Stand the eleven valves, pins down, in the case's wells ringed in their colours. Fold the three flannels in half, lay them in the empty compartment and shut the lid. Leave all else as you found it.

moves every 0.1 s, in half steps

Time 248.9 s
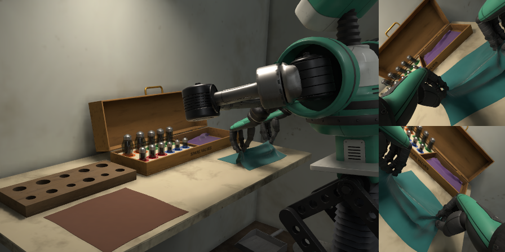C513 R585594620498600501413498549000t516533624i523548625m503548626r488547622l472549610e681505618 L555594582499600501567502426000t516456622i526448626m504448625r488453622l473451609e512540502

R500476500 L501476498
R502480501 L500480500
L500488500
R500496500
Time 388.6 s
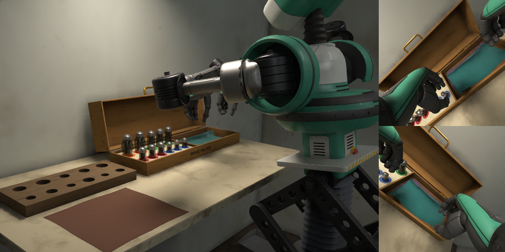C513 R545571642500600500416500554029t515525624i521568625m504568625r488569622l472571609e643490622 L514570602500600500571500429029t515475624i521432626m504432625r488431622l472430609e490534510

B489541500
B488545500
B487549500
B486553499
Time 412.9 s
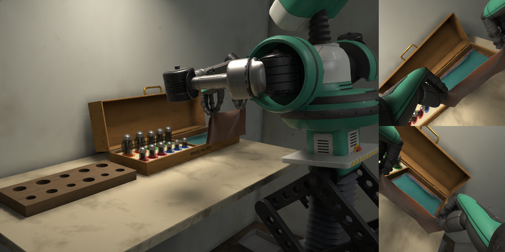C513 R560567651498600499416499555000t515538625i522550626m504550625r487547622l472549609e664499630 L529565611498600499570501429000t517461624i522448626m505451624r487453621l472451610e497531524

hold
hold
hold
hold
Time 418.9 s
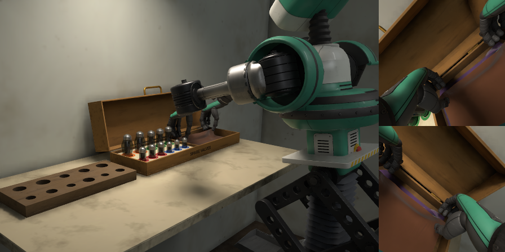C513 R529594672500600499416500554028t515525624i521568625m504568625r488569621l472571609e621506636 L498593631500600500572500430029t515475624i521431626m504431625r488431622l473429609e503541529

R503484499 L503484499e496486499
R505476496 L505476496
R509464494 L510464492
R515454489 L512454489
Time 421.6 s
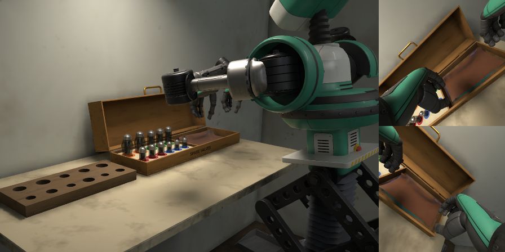C513 R551570654500600499416500554028t515525624i521568625m504568625r488569621l472571609e652495633 L521569614499600500571500430029t515475624i521431626m504431625r488431622l473429609e496532522

R512496501t500488500i500512500m500512500r500512500l500512500 L491482503
R522494500501502498500t500484500i500516500m500516500r500516500l500516500 L482464505503498502500
R530492501t500483500i500517500m500517500r500516500l501512499 L474448506505496503500
R538490504500502500500t500482500i500517500m500517500r500516500l501511497 L467432509505496506500
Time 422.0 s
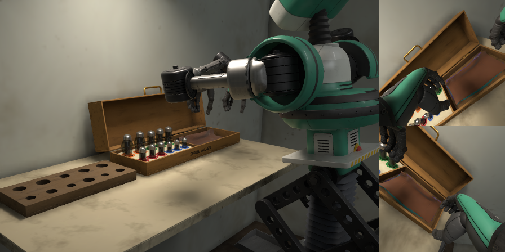C513 R555569654500600500416500555062t515508624i521586626m504586625r488586622l472589609e657496632 L517562615498600502572502431040t515481624i521426626m504426625r488425622l473423609e496529522

R544488506500504500500t501485500i500514500m500517500r500517500l500512495 L462424513505496506500e496460502
R547488506t500485498i500514498m500515500r500515500l499512495 L458418515505496506500
R548488504500504500500i500509499l499509496 L454420514507494507500
R548488504r500505500 L449426518507494507500
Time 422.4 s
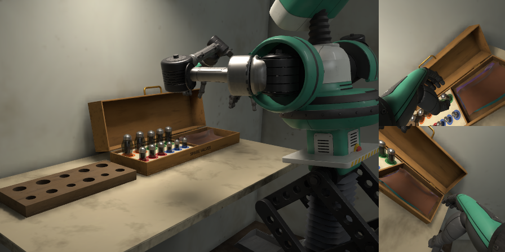C513 R565567655500600500418500557096t515490623i521605624m504605625r488605622l472602603e668502630 L509546618494600506574509434041t515481624i521425626m504425625r488425622l473423609e495522522

R547488506501504498500t500498500l500502499 L444434525507494507500
R547488506 L439448533505496506500
R547488506500504500500 L435464538505498506500
R547488506 L433482541504498505500e512482518
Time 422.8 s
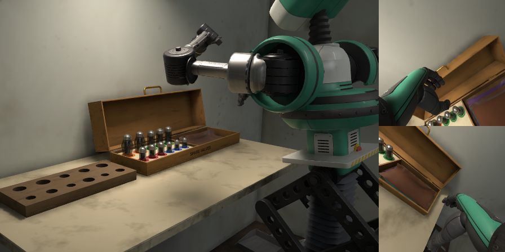C513 R575564656500600500419500559096t515487623i521606624m504606625r487607622l472604602e678513625 L496535624489599509576514436041t515481624i521425626m504425625r488425622l472423609e497517525

R547488506501502498500 L432492546504498505500
R547488503501504498500 L431500547504498505500
R547488503 L431504547504498505500
R543488505 L435504545504498505500
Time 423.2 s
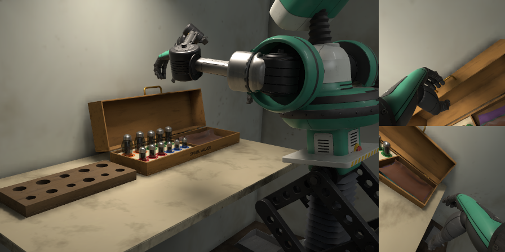C513 R585562657500600500421500561096t515488623i521606624m504606625r487607622l472604602e685528620 L481534634487599511576517438041t515481624i521425626m504425625r488425622l473423609e501514531

R535490505500502500500 L443504541504498505500
R528492502 L455504530
R519494501501502498500 L469504520
R509498501 L483502510
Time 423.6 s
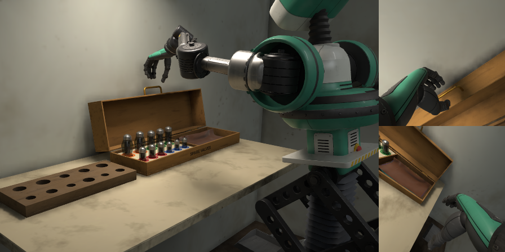C513 R591560658500600501421499562096t515488623i521606624m504606625r487607622l472604602e687536616 L472535641485598512577519439041t515481624i521425626m504425625r488425622l473423609e507513537

L494500505
hold
R501498498 L502500501502500501500
hold
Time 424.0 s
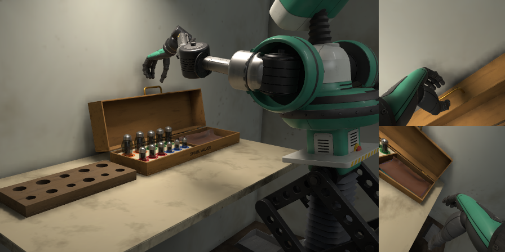C513 R592561658500600501422500562096t515488623i521606624m504606625r487607622l472604602e687536616 L471535642485598513577520439041t515481624i521425626m504425625r488425622l473423609e508513538

hold
R500500500
hold
Re496518499
R502498501e487532501
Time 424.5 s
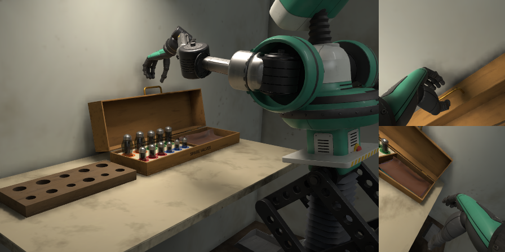C513 R592561658500600501422500562096t515488623i521606624m504606625r487607622l472604602e687538616 L471535642484598513576520439041t515481624i521425626m504425625r488425622l473423609e508513538

Re483540500
Re479544498
Re477546499
R498500499t500502501i500493501m500497500r500497500l500498501e474544499
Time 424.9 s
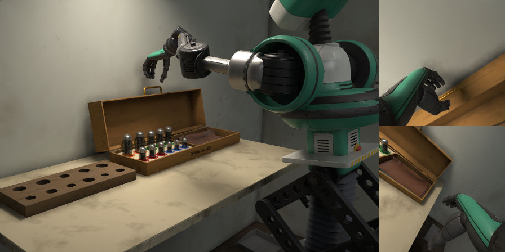C513 R592560658500600500421500562096t515488623i521606624m504606625r487607622l472604602e683547615 L471535642484598513576520439041t515481624i521425626m504425625r488425622l473423609e508513538

R491502496t500508501i500487501m500491500r500491500l500494503e481526504
R477504491t500511501i500485501m500488500r500488500l500492504
R464512482t500512500i500487500m500488500r500489500
R450516478t500512500i500488500m500488500r500489500l501495502
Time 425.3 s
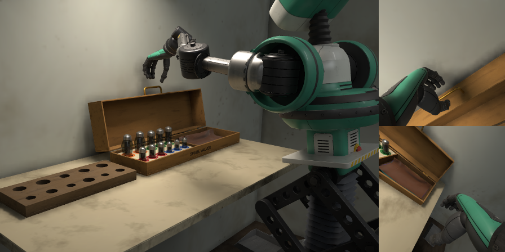C513 R587562656501600500421500562077t515499624i521589625m504594625r488595622l472596606e680548618 L471535642484598513576520439041t515481624i521425626m504425625r488425622l473423609e508514538

R440518474t500513500i500488500m500488500r500489500l501492503
R438518474500502500500t500514500i500488500m500488500r500489500l500488502e467490531
R438518474499502502500t500512500i500488500m500488500r500488500l500485502e447524524
R436520473t500510500i500495500m500488500r500488500l500487500
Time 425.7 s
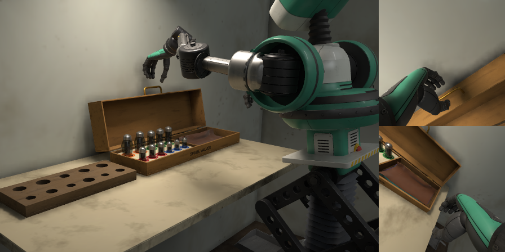C513 R576565651501600501422501562049t515513624i521575625m504581625r488583622l473585609e673546624 L471535642484598513576520439041t515481624i521425626m504425625r488425622l473423609e508513538

R436520473t500509500i500496500m500495500r500489500l500489500
R436518473t500502500m500495500r500494500l500496500
R434518472t500502500m500497500r500497500l500497500
R436518473i500499500m500499500
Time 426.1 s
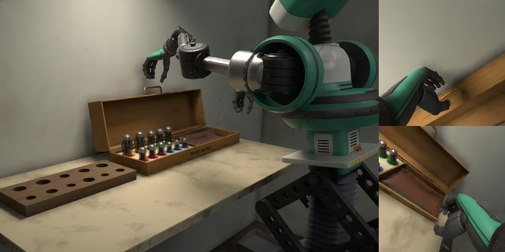C513 R560570645501600500422500562034t515521624i521570625m504571625r488571622l472573609e658554627 L471535642484598513576520439041t515481624i521425626m504425625r488425622l473423609e508513538

R436518473t500507499i500496499m500499499
R436518473t500501500i500499500m500499500
R436518473t500505500i500498500m500498500
R436518473t500499500i500502500m500499500
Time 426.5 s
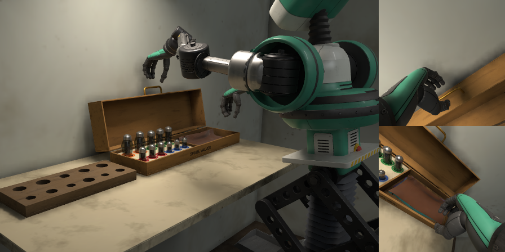C513 R547574639501600500422501562028t515525624i521568625m504569625r488570622l472572609e644560627 L471535642484598513576520439041t515481624i521425626m504425625r488425622l473423609e508513538

R435520475t500499500
R438522477
R445524482
R453524487
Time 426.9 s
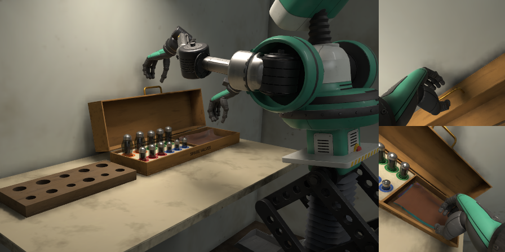C513 R534579634501600500422501562029t515525624i521569625m504569625r488570622l472572609e632563625 L471535642484598513576520439041t515481624i521425626m504425625r488425622l473423609e508513538

R461522493
R468522497
R474524499
R476524500
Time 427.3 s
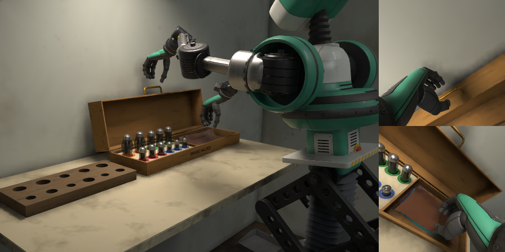C513 R526584633501600500421501562029t515524624i521569625m504569625r488570622l472572609e626564623 L471535642484598513576520439041t515481624i521425626m504425625r488425622l473423609e508513538

R474524502
R475524505
R477524506
R477526506
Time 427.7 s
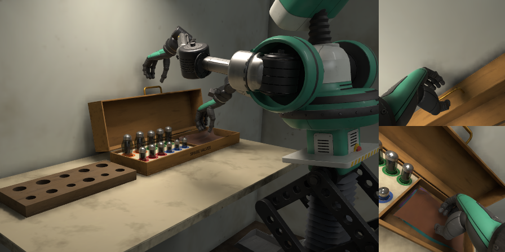C513 R521589634501600500421501562029t515524624i521569625m504569625r488570622l472572609e622565621 L471535642484598513576520439041t515481624i521425626m504425625r488425622l473423609e508513538

R477526506
R478526504
R479522505
R483520508
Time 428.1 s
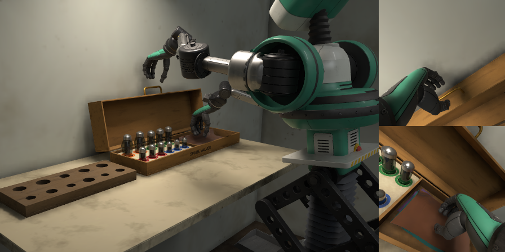C513 R516594635501600500421501562029t515524624i521569625m504569625r488570622l472572609e619566619 L471535642484598513576520439041t515481624i521425626m504425625r488425622l473423609e508513538

R485516507
R488514507
R490510508
R490510508
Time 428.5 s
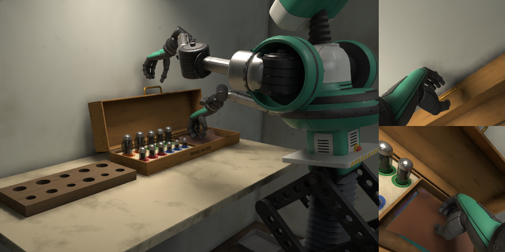C513 R513598637501600500421501562029t515524624i521569625m504569625r488570622l472572609e617566619 L471535642484598513576520439041t515481624i521425626m504425625r488425622l473423609e508513538

R489510509
R489510509
R490508508
R491508506
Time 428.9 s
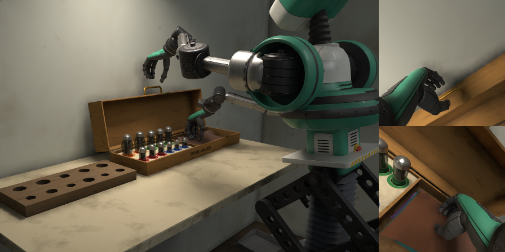C513 R511600639501600500421501562029t515524624i521569625m504569625r488570622l472572609e615566618 L471535642484598513576520439041t515481624i521425626m504425625r488425622l473423609e508513538

hold
hold
R500498500
hold
R500500500
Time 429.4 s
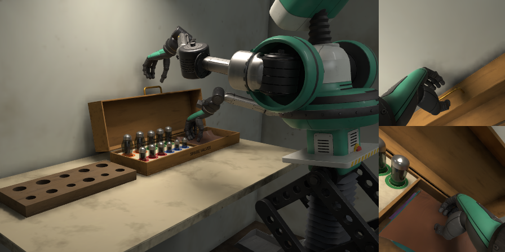C513 R510601639501600500421500562029t515524624i521569625m504569625r488570622l472572609e614566618 L471535642484598513576520439041t515481624i521425626m504425625r488425622l473423609e508513538

R500502500
R500504500
R500506500
R500506500
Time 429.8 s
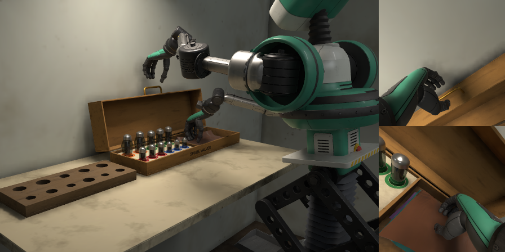C513 R510602639501600500421500562029t515524624i521569625m504569625r488570622l472572609e614566618 L471535642484598513576520439041t515481624i521425626m504425625r488425622l473423609e508513538

R500506500
R500506500m500501501
R500506500i500500501
hold
hold
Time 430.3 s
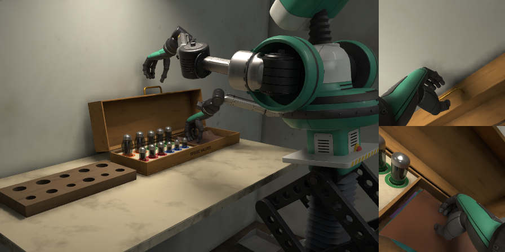C513 R510602639500600501421500562029t515524624i521569626m504568625r488570622l472572609e614566617 L471535642484598513576520439041t515481624i521425626m504425625r488425622l473423609e508513538

Ri499501500m500502501
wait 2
Rr500500499
R500502500
R500492500i501500500e500494507
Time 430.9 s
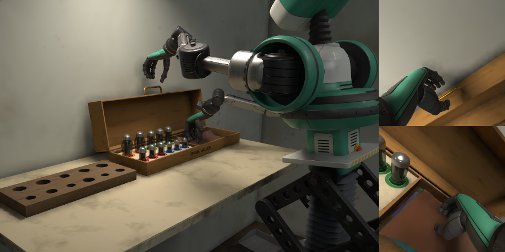C513 R510602639500600501421500562029t515524624i520570626m504569625r488570621l472572609e614566617 L471535642484598513576520439041t515481624i521425626m504425625r488425622l473423609e508513538

R500484500m500503501e499490509
R502476501r500500501
R502472501m500500499
R503470499m500498499
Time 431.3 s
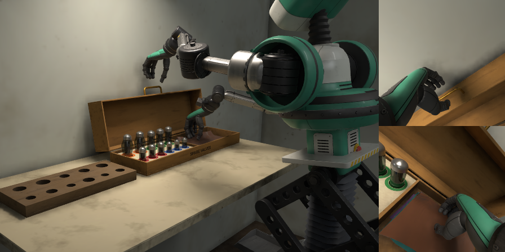C513 R510598640501600500421500562031t515524624i521569626m504571626r488570622l472572609e614565619 L471535642484598513576520439041t515481624i521425626m504425625r488425622l473423609e508513538

R507470500
R519470501
R529468500
R540464501
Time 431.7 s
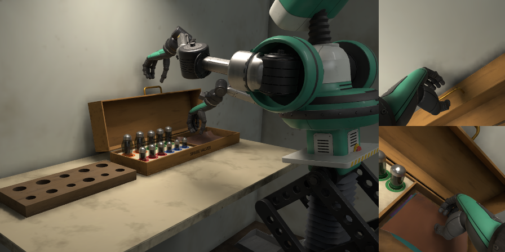C513 R513592640501600501421500562030t515524624i521569626m504569625r488570622l472572609e616564621 L471535642484598513576520439041t515481624i521425626m504425625r488425622l473423609e508514538

R548460501
R550460501
R550462501
R548464501
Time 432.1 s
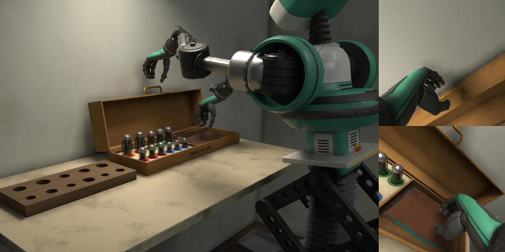C513 R524583640500600501421500562030t515524624i521569626m504569625r488570622l472572609e624563624 L471535642484598513576520439041t515481624i521425626m504425625r488425622l473423609e508514538

R543466501
R532474500
R522484500
hold
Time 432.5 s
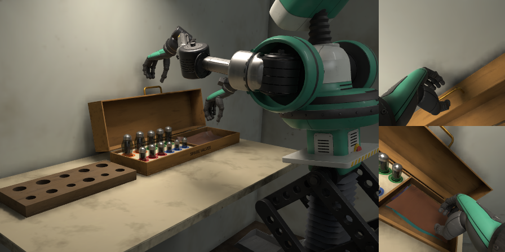C513 R531578640500600500422500562030t515524624i521569626m504569625r488570622l472572609e630562625 L471535642484598513576520439041t515481624i521425626m504425625r488425622l473423609e508513538

hold
hold
R509496501t500498500i500501500m500502500r500502500l500501500 L498504499502500501500t500499500i500502500m500501500r500502500l500502500
R521490505t500493500i500507500m500507500r500507500l500507500 L497508501502500504500t500495500i500505500m500505500r500505500l500505500
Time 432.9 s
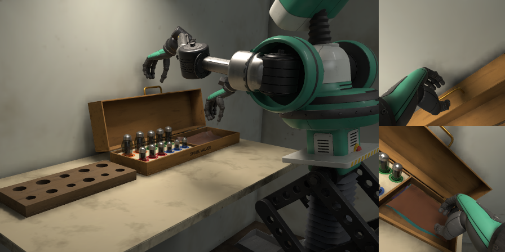C513 R532578640500600500421500562030t515524624i521570626m504570625r488570622l472572609e630562626 L471535642484598513576521439040t515481624i521426626m504426625r488426622l472424609e507514538

R538486509t500488500i500512500m500512500r500512500l500511500 L496510502502500504500
R550480512t500484500i500516500m500516500r500513500l500516500 L499510504502500504500t500498500i500502500m499500500
R562478516t500482500i500517500m500517500r500515500l501513499 L498510503502500504500t501493499i500504499m500501500
R568474515t500482500i500516500m500517500r500518500l501511497 L498512503504500505500t500499500i500502500
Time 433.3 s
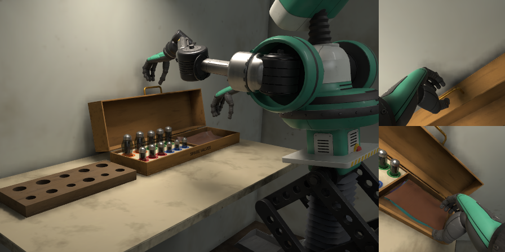C513 R542574643500600500422500562065t515507624i521587626m504587625r488586622l472590609e639560627 L470537643481597515576524439031t515476624i521431625m504429625r488430622l472428609e507515537

R569474516t501484500i500514500m500517500r500519500l501509496 L496512502505500503500t500495499i500504499m500503499
R569474516t500487499i500510500m500514500r500512499l499512494e569470506 L497512501503500502500t500502500i500499500m500501500
R571474517i500508498r500508499 L496512502
R572474518 L496510502t500503501
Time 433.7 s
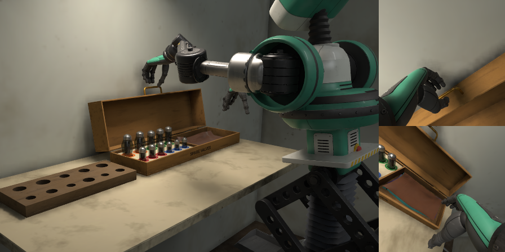C513 R556568647500600500422500562096t515489623i521602625m504606625r487604622l473600604e654554628 L469540644479596517575527440028t515474624i521432625m504431625r488430622l472428609e506517537

R571478520 L499510502
R570480521t500499500 L499510502
R570482521 L497512501
R570484521e573454478 L497510501
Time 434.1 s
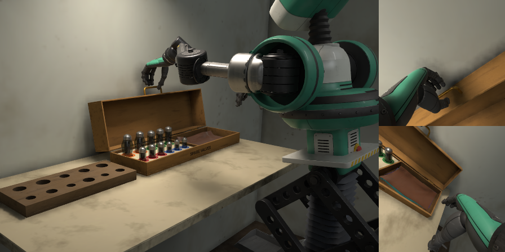C513 R572564651500600500422500562096t515488623i521603625m504606625r487607621l472602604e670545625 L468543644479596517575527440030t515476625i521431625m504431625r488430622l472428609e506518537

R569484520e564472471 L499510502
R566486521e544504467 L499510502
R560488522e527528468 L499510502e498498499
R553490522501500498500 L496510502
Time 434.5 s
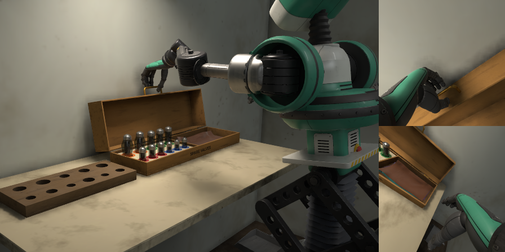C513 R586562656500600500422500562096t515488623i521603625m504606625r487607621l472602604e680545619 L468545644480596517575527440030t515476625i521431625m504431625r488430622l472428609e506519537

R539492514 L496506502
R526496508 L499508502
R512498503 L500504500
R503498502
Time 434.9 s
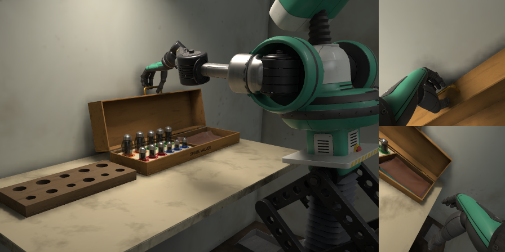C513 R592561658500600500422500562096t515488623i521603625m504606625r487607621l472602604e681549615 L468546645479596517575527440030t515476625i521431625m504431625r488430622l472428609e506519537

hold
hold
Lt500497500i500502500m500502500r500503500l500503500
Lt500494500i500504500m500505500r500505500l500505500
Lr500506500l500505500
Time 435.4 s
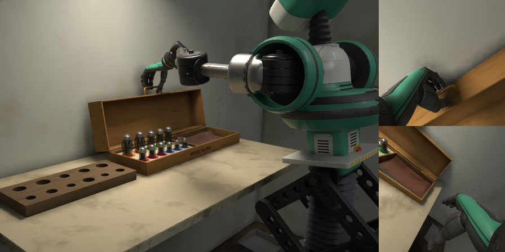C513 R592561658500600500422500562096t515488623i521603625m504606625r487607621l472602604e681549615 L468546645479596517575527440025t515473625i521433625m504433625r488433622l472431609e506519537

L500500500t500495500i500504500m500505500r500506500l500505500
Lt500496500i500504500m500505500r500506500l500505500
Lt500496500i500504500m500505500r500506500l500505500
Lt500495500i500504500m500505500r500506500l500505500
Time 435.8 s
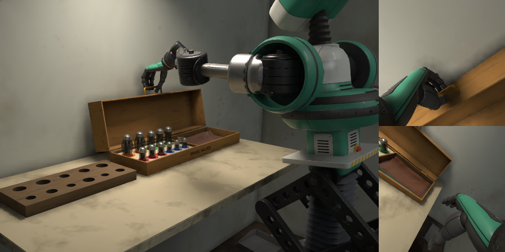C513 R592561658500600501422500562096t515488623i521603625m504606625r487607621l472602604e681549615 L468547645479596517575527440014t515467625i521438625m504439625r488440622l472437609e506519537

Lt500495500i500504500m500505500r500506500l500505500
Lt500495500i500504500m500505500r500506500l500505500
Lt500495500i500504500m500505500r500505500l500505500
Lt500495500i500505500m500505500l501505500
